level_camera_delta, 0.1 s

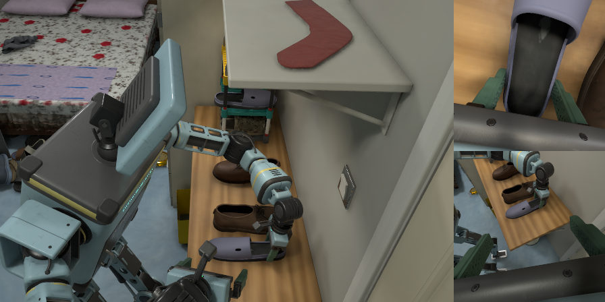R 10 706 462, 29 58 76, 95 -12 -28, 110. L 201 1132 826, -18 98 -1, -3 1 100, 63. Base. Camera 1152, 3 64 77, 100 -5 0

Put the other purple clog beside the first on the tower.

L500492500500500500491 B500500500
